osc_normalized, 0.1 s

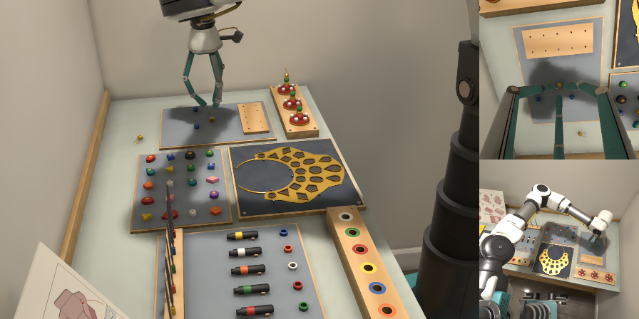R -440 -479 64, -2 3 -100, 71 -71 -3, 23, tips 0 -18 199, 16 9 199, -16 9 199. Base. Camera 787 -717 658, -83 21 -53, 27 96 -4

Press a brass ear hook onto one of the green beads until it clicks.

[0.001, 0.002, -0.012, 0.000, 0.000, 0.000, 0.73, 0.000, 0.000, 0.000, 0.000, 0.000, 0.000, 0.000, 0.000, 0.000, 0.000, 0.000, 0.000]
